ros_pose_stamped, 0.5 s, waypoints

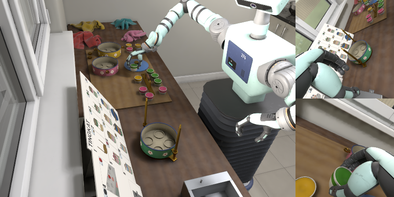R 505 -378 87, 22 30 -93, 96 -25 14, 37, tips 13 13 105, 18 61 105, 3 63 105. L 316 398 274, 6 -7 -100, -70 71 -9, 38, tips 13 -14 104, 18 -65 105, 4 -65 105. Base. Camera 781 778 796, -24 -74 -62, -96 27 5
right_pose: {position: {x: 0.5046, y: -0.3784, z: 0.0870}, orientation: {x: -0.771, y: -0.609, z: -0.180, w: 0.050}}
right_gripper: {position: 0.0367}
right_thumb: {thumb_x: 0.0131, thumb_y: 0.0131, thumb_z: 0.1046}
right_index: {index_x: 0.0179, index_y: 0.0613, index_z: 0.1052}
right_middle: {middle_x: 0.0027, middle_y: 0.0634, middle_z: 0.1053}
left_pose: {position: {x: 0.3161, y: 0.3983, z: 0.2744}, orientation: {x: -0.378, y: 0.925, z: -0.042, w: 0.017}}
left_gripper: {position: 0.0376}
left_thumb: {thumb_x: 0.0130, thumb_y: -0.0144, thumb_z: 0.1043}
left_index: {index_x: 0.0177, index_y: -0.0647, index_z: 0.1055}
left_middle: {middle_x: 0.0036, middle_y: -0.0646, middle_z: 0.1051}
base: {forward: 0.0000, left: 0.0000, turn_left: 0.000}

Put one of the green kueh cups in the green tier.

right_pose: {position: {x: 0.5208, y: -0.2378, z: 0.1674}, orientation: {x: -0.777, y: -0.601, z: -0.180, w: 0.052}}
right_gripper: {position: 0.0217}
right_thumb: {thumb_x: 0.0140, thumb_y: 0.0247, thumb_z: 0.1034}
right_index: {index_x: 0.0179, index_y: 0.0553, index_z: 0.1043}
right_middle: {middle_x: 0.0032, middle_y: 0.0583, middle_z: 0.1042}
left_pose: {position: {x: 0.3162, y: 0.3987, z: 0.2742}, orientation: {x: -0.378, y: 0.925, z: -0.043, w: 0.017}}
left_gripper: {position: 0.0378}
left_thumb: {thumb_x: 0.0131, thumb_y: -0.0141, thumb_z: 0.1044}
left_index: {index_x: 0.0177, index_y: -0.0646, index_z: 0.1055}
left_middle: {middle_x: 0.0036, middle_y: -0.0650, middle_z: 0.1053}
base: {forward: 0.0000, left: 0.0001, turn_left: 0.000}
